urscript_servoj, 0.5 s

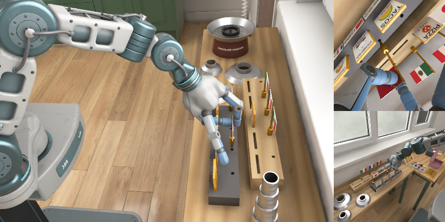R joints 65 -104 27 100 19 24 27, 593 95 146, 52 5 -85, 85 -2 52, 0, tips 0 7 147, 124 0 137, 0 20 157, -126 0 136. Torso joints 543. Camera 588 -527 729, -18 74 -65, 98 14 -10
servoj([1.1259, -1.8064, 0.4774, 1.7451, 0.3261, 0.4225, 0.4762])
rq_move(255)
set_thumb([0.000, 0.007, 0.147])
set_index([0.124, 0.000, 0.137])
set_middle([0.000, 0.020, 0.157])
set_ring([-0.126, 0.000, 0.136])
set_torso([0.543])

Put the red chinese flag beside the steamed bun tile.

servoj([1.1239, -1.8039, 0.4984, 1.7507, 0.3224, 0.3966, 0.4852])
set_thumb([0.000, 0.008, 0.146])
set_index([0.126, 0.000, 0.135])
set_middle([0.000, 0.013, 0.154])
